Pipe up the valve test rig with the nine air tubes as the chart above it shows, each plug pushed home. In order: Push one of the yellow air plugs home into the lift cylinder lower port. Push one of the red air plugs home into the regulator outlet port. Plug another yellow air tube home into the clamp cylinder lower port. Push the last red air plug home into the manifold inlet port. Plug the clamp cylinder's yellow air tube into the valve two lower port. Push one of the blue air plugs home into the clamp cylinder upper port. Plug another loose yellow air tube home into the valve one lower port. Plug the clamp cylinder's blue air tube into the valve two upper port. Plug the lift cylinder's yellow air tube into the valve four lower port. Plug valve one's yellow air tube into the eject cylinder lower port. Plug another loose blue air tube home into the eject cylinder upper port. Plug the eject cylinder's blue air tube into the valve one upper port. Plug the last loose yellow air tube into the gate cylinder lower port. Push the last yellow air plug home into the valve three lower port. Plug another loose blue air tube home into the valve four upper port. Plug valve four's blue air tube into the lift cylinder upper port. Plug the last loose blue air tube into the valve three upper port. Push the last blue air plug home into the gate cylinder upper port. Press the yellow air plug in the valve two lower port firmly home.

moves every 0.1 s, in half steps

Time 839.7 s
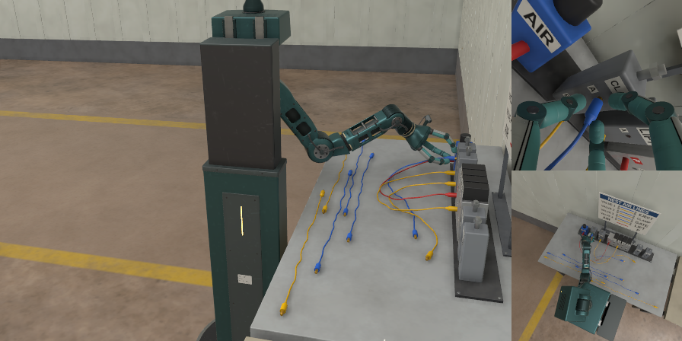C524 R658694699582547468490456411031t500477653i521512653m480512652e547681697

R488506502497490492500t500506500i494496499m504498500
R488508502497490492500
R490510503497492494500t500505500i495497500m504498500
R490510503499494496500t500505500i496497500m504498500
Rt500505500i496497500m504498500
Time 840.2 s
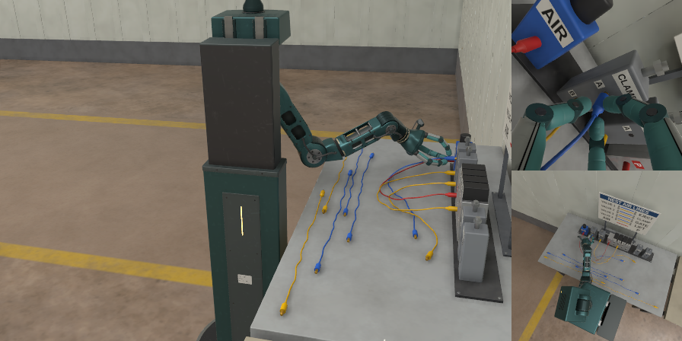C524 R655695700587541473494454411017t500485653i515508653m485509652e541684695

R498502500500498498500t500505500i495497500m504498500
R500500500i499500499m504497500
Rt500506500m504497500
Rt500500499m505497500
Rt500504498i492496497m505497497
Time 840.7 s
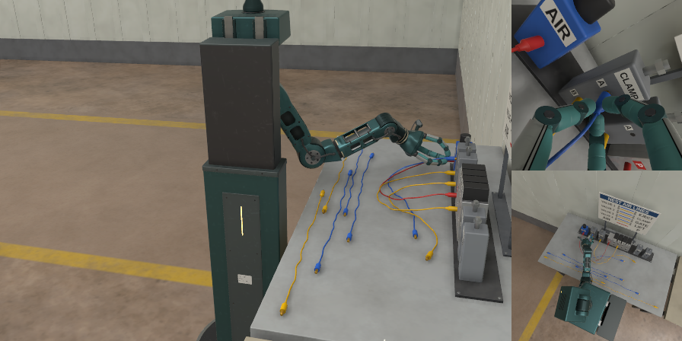C524 R655696700588541474495454411010t500490653i514508653m489506653e541685695

Rt500511493i483490491m514492490
Rt500516491i478488487m518490487
hold
Rm518490488
Rm518489487
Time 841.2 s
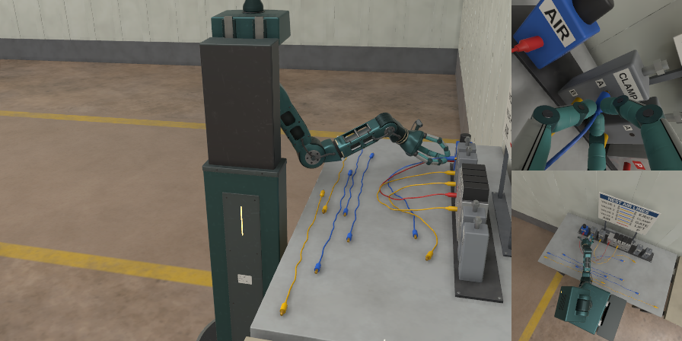C524 R655695700588540474494454411006t500491652i512507652m491505652e541685695

Rt500515491i479488486m519489487
Rt500516491
Ri478487486m520489486
R502500498t500517490i477487485m520488485
R506500497m521488485
R515500496t500519489i475485483m523487483
R523500493t500520488i474485481m524486482
R528502489
R532504488
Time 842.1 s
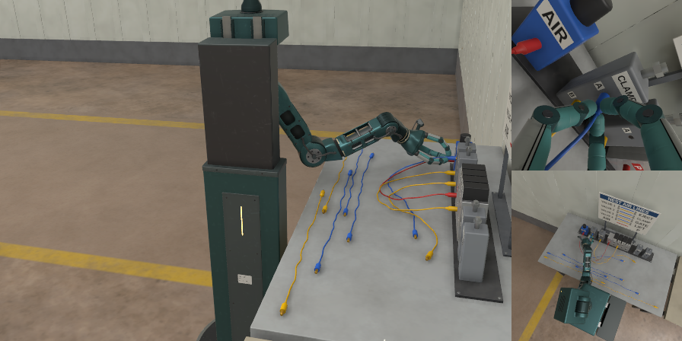C524 R656695700588540474495455411006t500491652i512507652m491505651e543683695

R528504489
hold
R515502494
R502502496
R498502500
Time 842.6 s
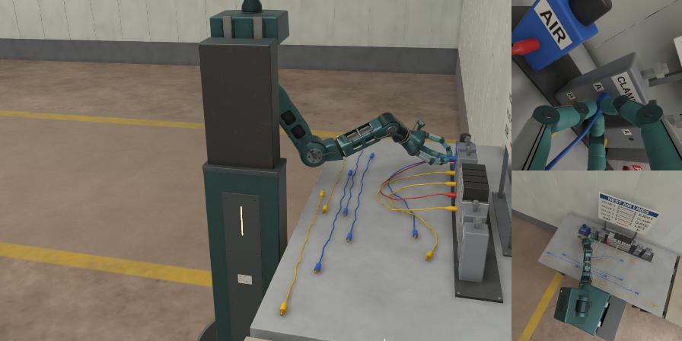C524 R657695700588540474495455411006t500491652i512507652m491505651e542684695

R498502500
hold
hold
Rt500517490i477486484m521488484
Rt500505496i488493493m509495493
Rt500491500i503502499m495503499
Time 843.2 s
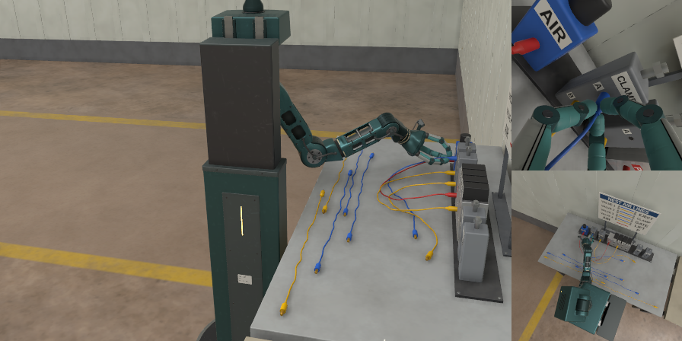C524 R656695700588540474494454411006t500491652i512507652m491505651e542684695

Rt500486501i508505501m489506501
R500500500t500486502i509505501m488507502
Rt500492501i508505501m491505502
Rt500498500i503502500m497502501
hold
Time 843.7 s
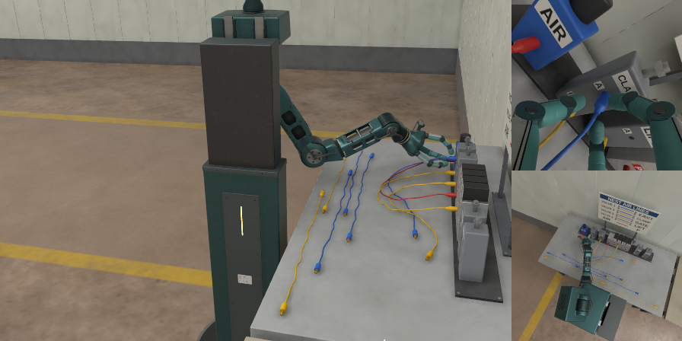C524 R656695700588541474495454411032t500476653i521512653m479512652e542684695

Ri499499500
hold
R496496501
R488492502
R477486507
R464478512
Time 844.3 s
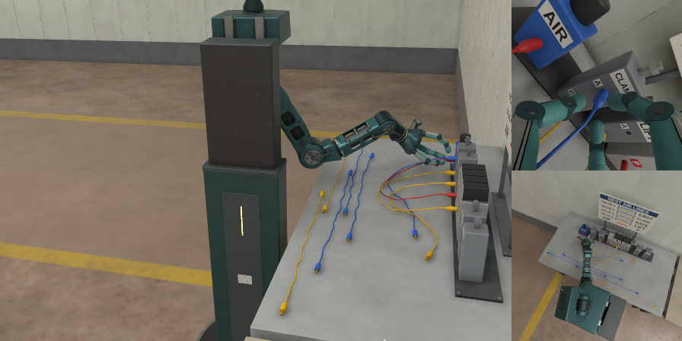C524 R653693701588541474495454411031t500476652i520512652m479512653e540685695

R455470520500494500500
R446464531500482502500
R444464541499472504500
R447474550501466504500
R450482558501462504500
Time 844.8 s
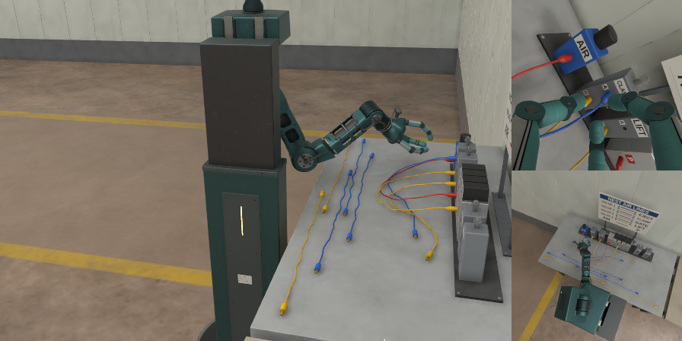C524 R639685711590543493514455412031t500476652i520512652m479512653e535687695

R449488566499462504500
R448492574499462504500
R447496582499460506500
R447500584499462506500
R444502588499462504500
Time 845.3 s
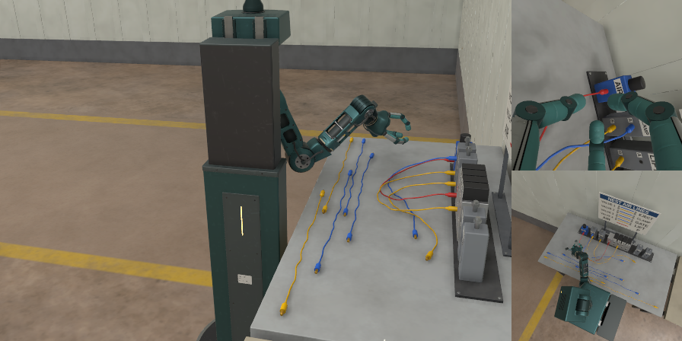C524 R625684732586546522544455422031t500476652i520512652m479512653e532689697

R444506590499462504500
R444508592499464504500
R446510592499466504500
R446514590499466504500
R446516590498464504500
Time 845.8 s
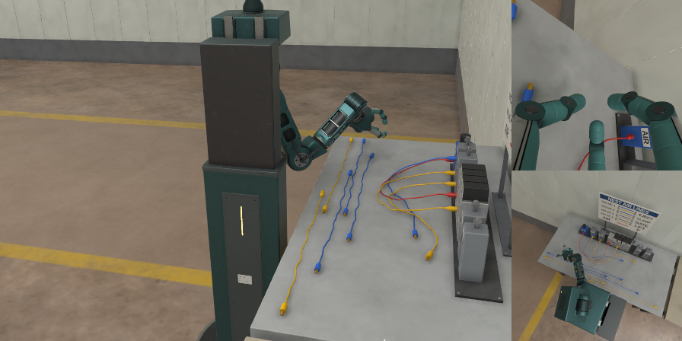C524 R610687757573549547568456441031t500476652i520512652m479512653e529689701

R448520590498464504500
R450524588498462504500
R451526586498462504500
R453528581498462504500
R458532577498462504500
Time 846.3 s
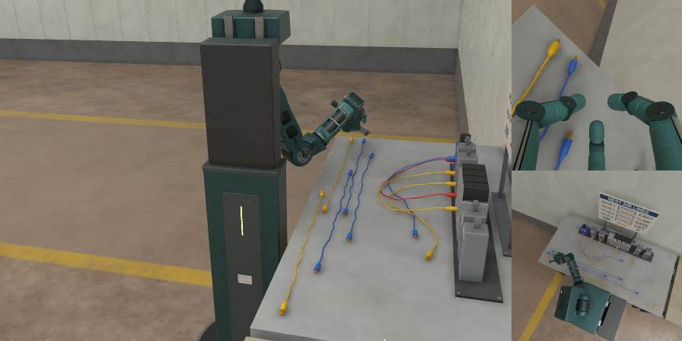C524 R597694780552553567584457468031t500476652i520512652m479512653e530688707

R462534572498462504500
R467536566496462501500
R474536557496464501500
R480536546498466502500
R486530532498474502500
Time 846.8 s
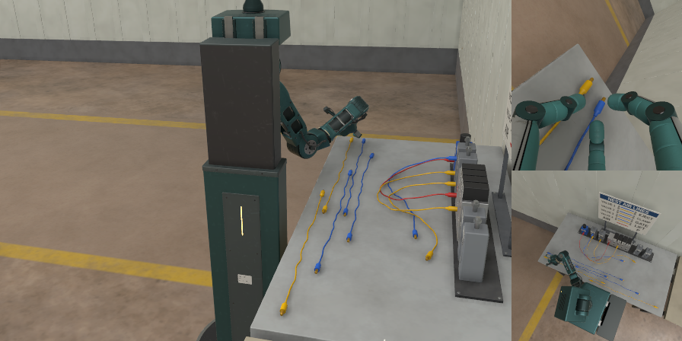C524 R589703795528555579591458497031t500476652i520512652m479512653e535684714

R493524521498486502500
R499516510498494500500
R499506504500498500500
hold
hold
hold
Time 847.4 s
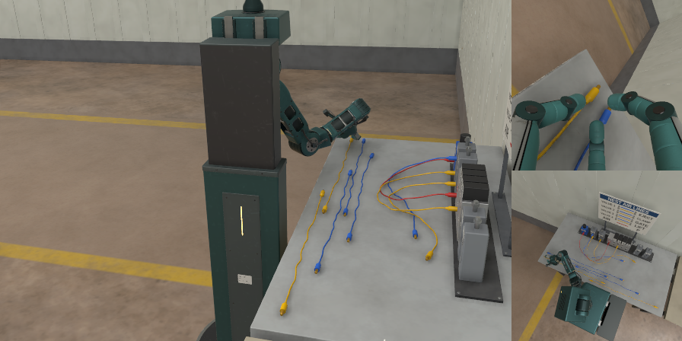C524 R588706797524556579591459502031t500476652i520512652m479512653e537682716

R507502511
R513506526
R519512541500498500500
R520518547
R517528541
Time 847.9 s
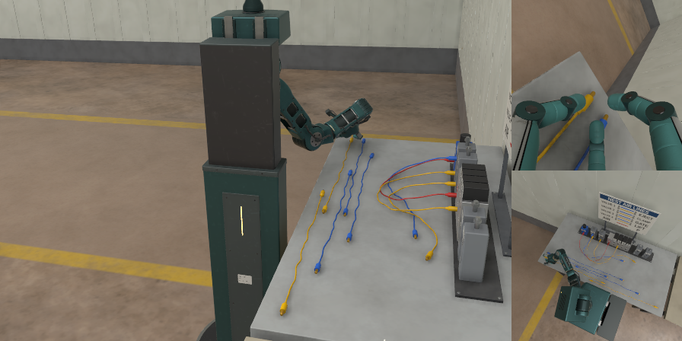C524 R592708805523556580591459502031t500476652i520512652m479512653e541679721

R513534528
R504532513
R502522502t500503500i498499500m503498500
R500516498t500508500i493496500m508496500
R500510498t500503499i498499499m502499499
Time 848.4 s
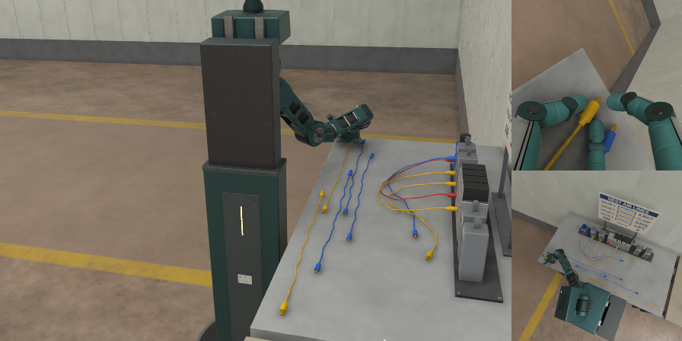C524 R593715808523556580591459502026t500479653i519511653m482511653e543676723

R500508500t500506497i491495496m509495496
R500508500t500503500i497498500m504498500
R500508500m502499501
Rt500496502i499500502m497502501
Rt500499500i500500501m501499499
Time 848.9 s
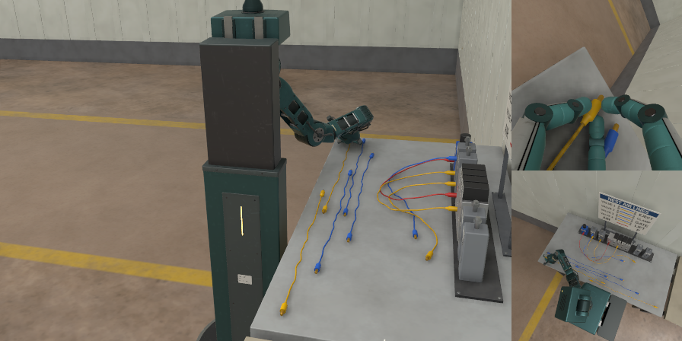C524 R593716808523555580591458502015t500484652i513508652m486508652e543676723

Rt500505498i493496496m509495496
R500508500t500511495i486492491m516491492
Rt500514494i483490489m519489489
R500506500i489494492
R500498498i492496495
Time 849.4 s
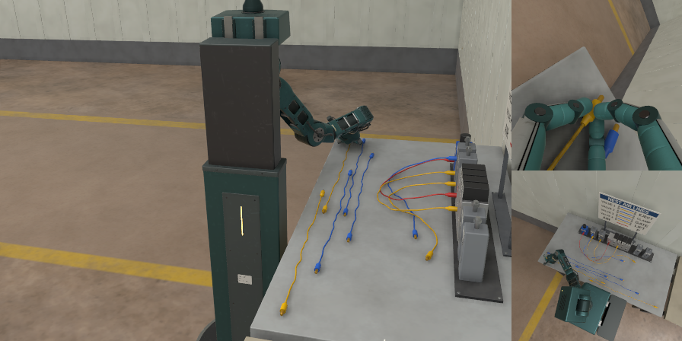C524 R593716808523555580591458502006t500485651i504503647m488507652e543676723

R501486496
R504470488498502500500t500511494i496498498m515491491
R507458479500508500500t500509495i500500501m513492493
R511450459502516500500m513492493
R516448442502524498500m513492493
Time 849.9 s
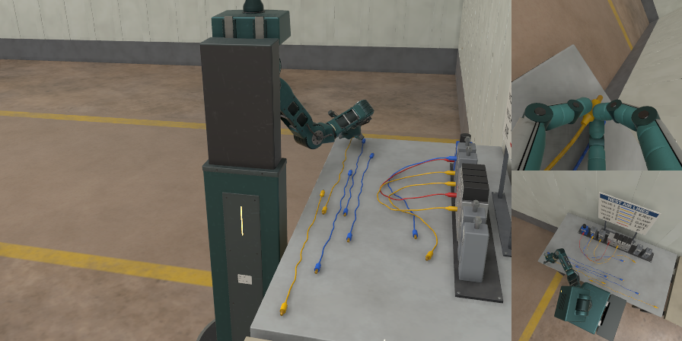C524 R595708803528556578591459497006t500485651i504502647m487507652e541679720

R520450422502532498500t500510495i498499499m513491492
R524454408504534499500t500512494i496498497m515490490
R525460398504534499500t500513493i495497496m517489489
R526466394504532499500t500514493i494496496m518489489
R524474392502532498500m517489489
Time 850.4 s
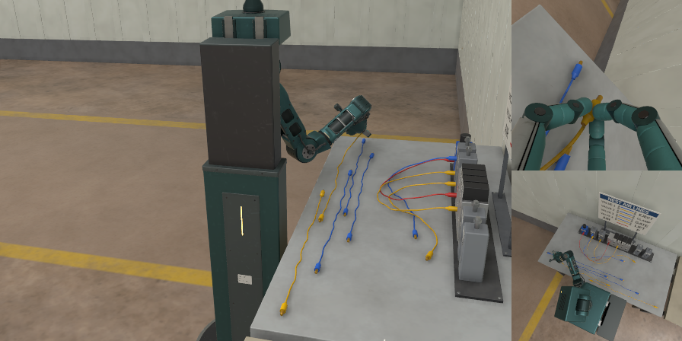C524 R602697779550553568586458470006t500485651i503502647m488507652e534686708

R524478390502530498500m517488489
R524482390502528498500m517488489
R524486390502528498500i495497497m517488489
R522490390500526498500m517488489
R522492390500526498500m517488489
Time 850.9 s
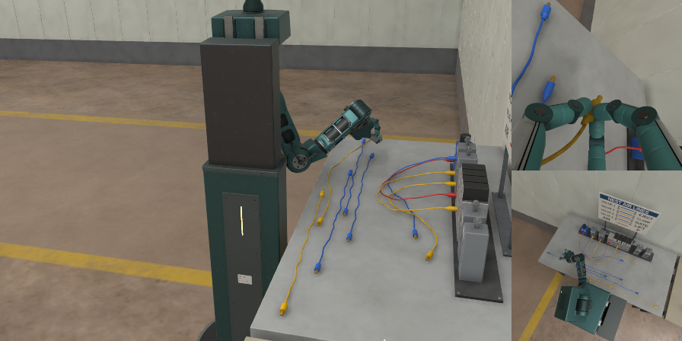C524 R608692750566551554575458449006t500485651i503502647m488507652e528690698

R522494390500526498500m517488489
R521496388500526500500m517488489
R521498388500524500500m517488489
R521500388500524498500t500512494i498498498m514489491
R520504390500526498500t500513493i496497497m516488489
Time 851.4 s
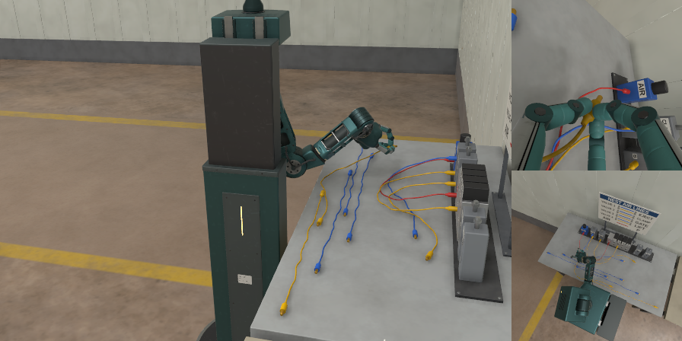C524 R614691720577550539561458433006t500485651i503502647m488507652e525691690

R520504390498526500500t500512494i498498499m514489491
R521506388498526500500t500513493i496497497m516488489
R521508388498526500500t500514493i495497497m517487489
R520512390500528500500t499510496i501500501m511490493
R520514390500530500500t499511495i499499500m513489492
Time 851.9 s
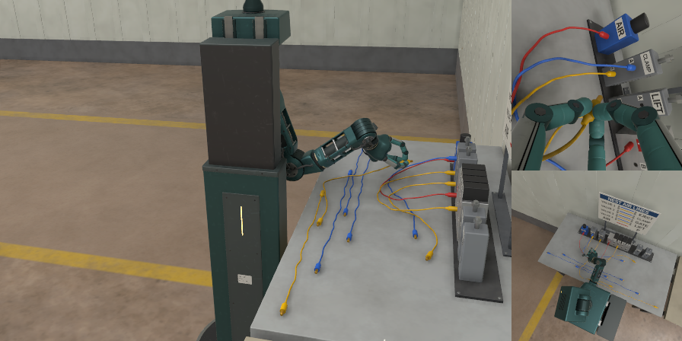C524 R620693690584550520544457421006t500485652i503502647m488507652e525690683

R522516390500530500500t499510495i501500500m511490492
R522518392498530502500i499499499m512489492
R524520392498532502500m512489492
R528524395498534500500t499512494i497498499m514488491
R530526405500534500500t499514493i496497497m515487489
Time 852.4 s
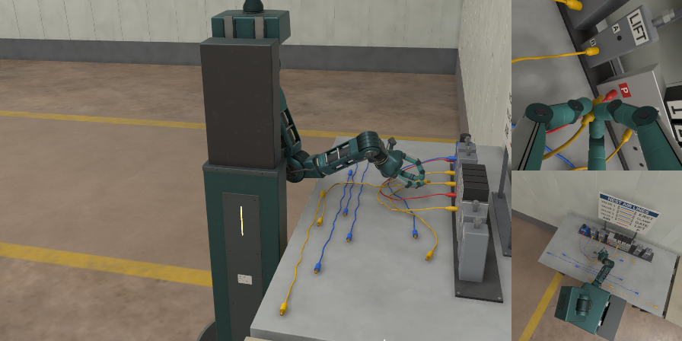C524 R625698664586551499524457413006t500485652i504502647m488507652e528689677

R533526418500532500500i495496497m516486489
R532524438500528500500t499514492m516486488
R532522456498522500500t499514492i496496497m516486488
R527518475498516500500t499514492i496497497m516486488
R520512486500510500500t499514493i496497497m516486489
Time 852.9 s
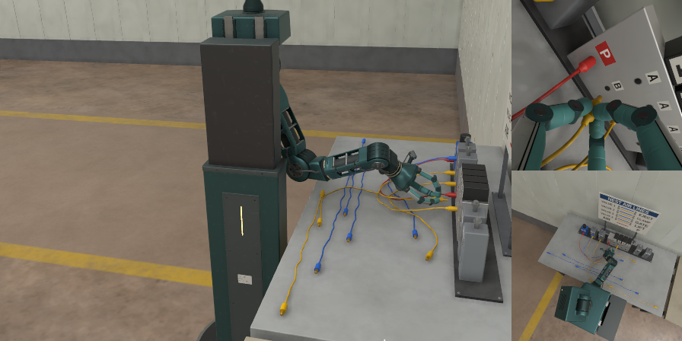C524 R634704646583551478502457410006t500485651i503502647m488507652e532687674

R511504495t499512494i499498499m514487491
Rt499510495i502500501m511489492
Rt499510495i502500501m511489492
Rt499510495i502500501m511489492
Rt499510495i501500500m511489492
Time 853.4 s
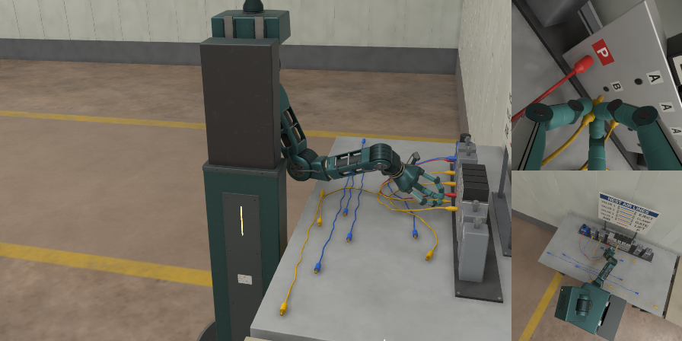C524 R636705645583551476500457410007t500485651i505503648m487507652e533686674

Rt499510495i500499500m511489492
R506500499500502502500t499510495i500499500m511489492
R517500494501502506500t499510495i500499500m511489492
R521500493501502506500t499510495i500499500m511489492
R517500494t499510495i500499500m511489493
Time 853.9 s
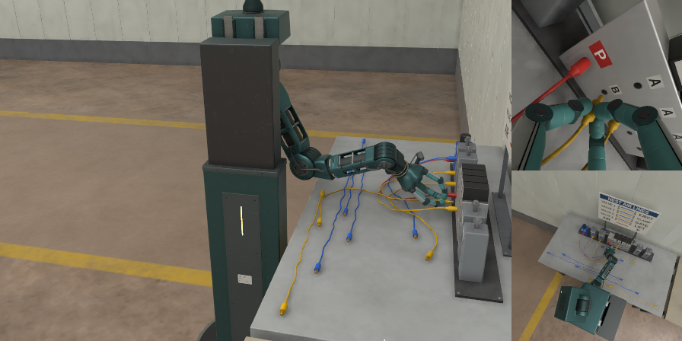C524 R638705644581553475500457410007t500485651i505503648m487507652e536685673

R512500498t499510495i500499500m511488493
R510498497t499510495i500499500m511488493
R508498497t499510495i500499500m511488492
R508500497t499510495i500499500m511488492
R508500497t499510495i500499500m511488492
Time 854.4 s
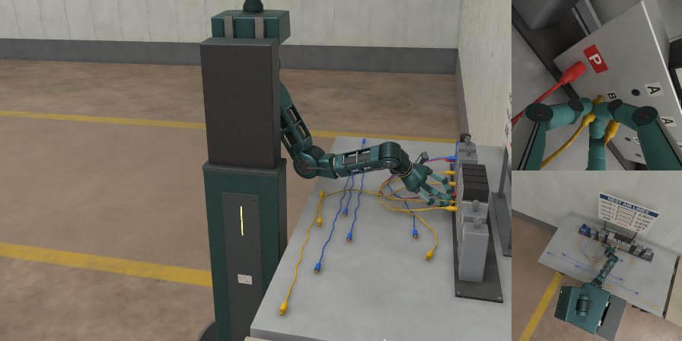C524 R641705643581554475500458409007t500485651i504503648m487507652e538683672

R510500497t499510495i501499500m511488492
R510500497t499512494i498498499m513487491
R511500495t499513493i496497497m514486490
Rt499514493i494496496m516485489
Rt499514493m516485489
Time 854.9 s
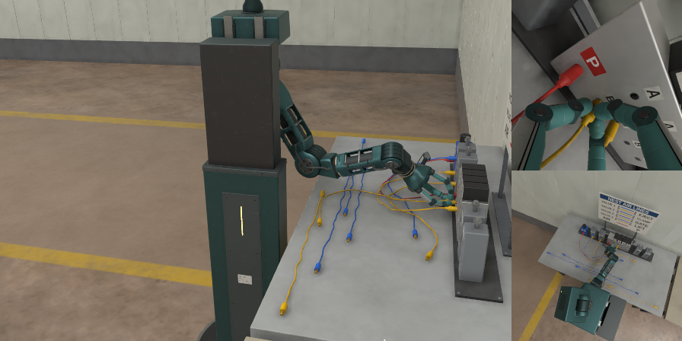C524 R642705643580554475500458409006t500485651i504502648m488507652e539682671

R504500499t499514493m516485489
Rt499514493m516485489
Rt499513493i495496496m516487489
Rt500506497i498498499m507493496
R502500498t500499500i501500500m500500501
R500500500m499500500
Rt500499500i502501500m499501500
Rt500498499i503502500m498501499
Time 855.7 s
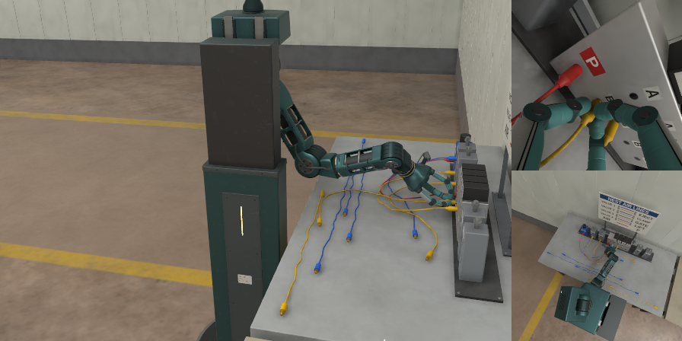C524 R642705643581554475500458409010t500483652i505503647m486508652e539682671

Rt500497500i504502501m498501500
Rt500493501i510506503m494503500
Rt500495501i511506504
Ri510506503
Ri507504502
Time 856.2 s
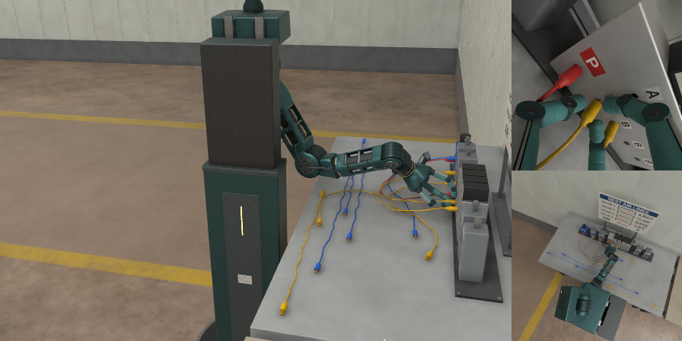C524 R642705643581554475500457409026t500477652i516509651m481511652e539682671

hold
Ri502501501m498501501
hold
Ri502501501
Ri502501501
R496502499501500496500
R490506503497500492500
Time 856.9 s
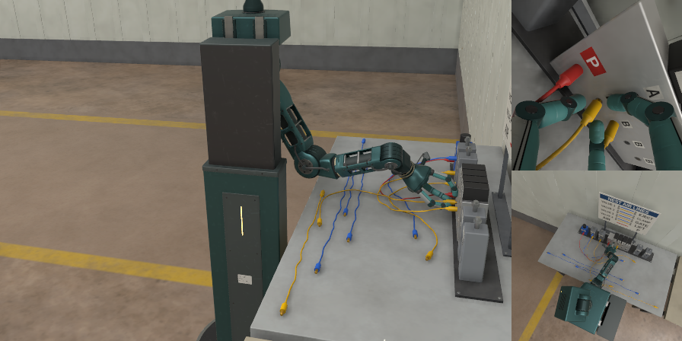C524 R642706643582552475499458409030t500477652i520512652m480512653e539683672

R485510504496498487500t500504500i497498500m504498500
R485510504496498485500
R485510504496500485500t500504500i496497500m505497500
R487512504496500487500t500504500i496498500m505497500
R492510503t500504500i496498500m505497500
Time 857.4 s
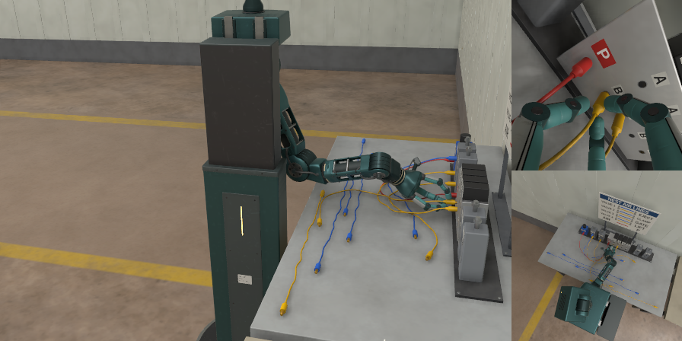C524 R639708644587541473495454411018t500482652i516509653m486508653e531687675

Rt500504500i496497500m505497500
R498500502500500498500t500504500i495497500m505497500
Rt500504501i500500499m505497500
R500502500t500504500i501500499m505497499
Rt500505500m501500499
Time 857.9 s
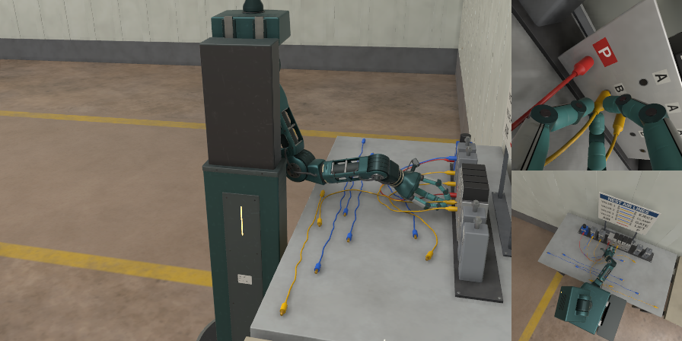C524 R638708644588541474494454411011t500488653i515509653m491505653e530688675

Rt500505497i490494496m508495495
Rt500513492i480488489m518490488
Rt500519487i471484481m527485480
Rt500517490i475486484m523487483
Rt500513493i479488488m519489487
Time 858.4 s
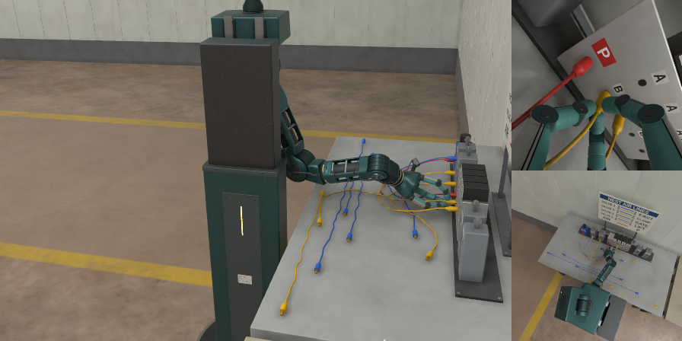C524 R638708644588540473494454411006t500490651i514508652m492504652e530688675

hold
hold
R506500499t500516491i475486484m522487484
R511500495t500518489i473484481m525486481
R517500494t500519489i472484481m526485480
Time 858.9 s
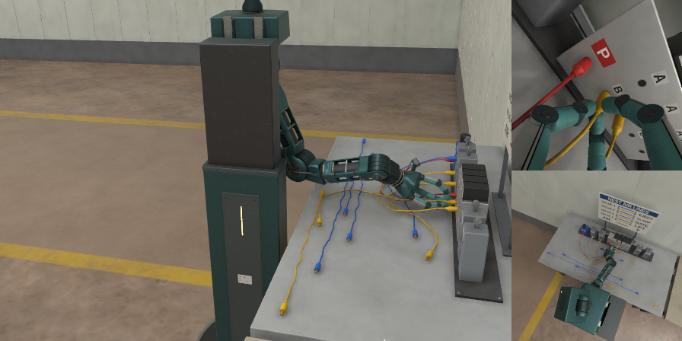C524 R639708644588540474494454411006t500490651i513508652m492504652e530687675

R525502491
R530502490
R530502490
R523502493
R521502495
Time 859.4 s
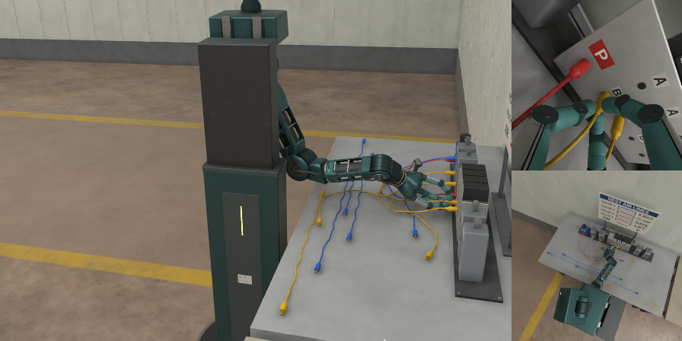C524 R640708643588540474494455411006t500490651i513508652m492504652e532686674

R508502497
R498500502
R498500502
R498500502
Rt500516490i474485483m523487483
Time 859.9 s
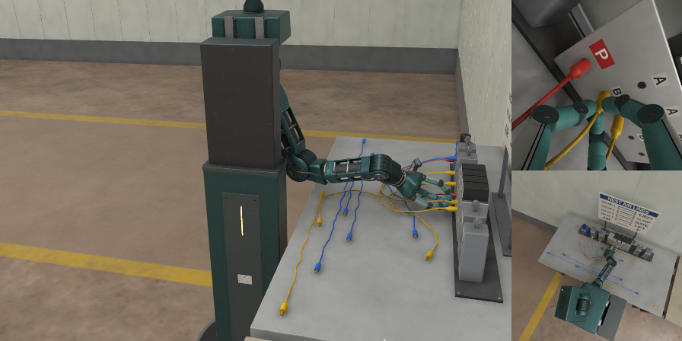C524 R640708643588540473494454411006t500490651i513508653m493504652e531687675

Rt500514492i476486485m521488485
Rt500515491i476486484m522487484
Rt500509494i482490489m514492489
R500500500t500496499i496498496m499500497
Rt500488501i505503500m489507500
R498500502t500487501i507504500m487507501
R490496503t500489502i507504501m487508502
